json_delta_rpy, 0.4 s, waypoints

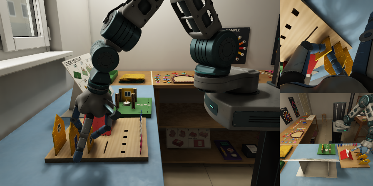R 583 218 81, 29 -15 -95, 96 7 28, 14, tips 0 -16 157, 124 0 138, 0 17 157, -124 0 138. Base. Camera 376 774 382, 8 -95 -29, -100 -8 -1

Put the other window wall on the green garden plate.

{"arm": {"position": {"x": 0.2, "y": 0.3, "z": -2.9}, "rotation": {"roll": 0.1, "pitch": 0.0, "yaw": 0.1}, "grip": 0.04, "thumb": {"thumb_x": 0.0, "thumb_y": 4.0, "thumb_z": 0.0}, "index": {"index_x": 0.1, "index_y": 0.0, "index_z": 0.3}, "middle": {"middle_x": 0.0, "middle_y": -5.0, "middle_z": 0.0}, "ring": {"ring_x": 0.4, "ring_y": 0.0, "ring_z": 0.5}}}
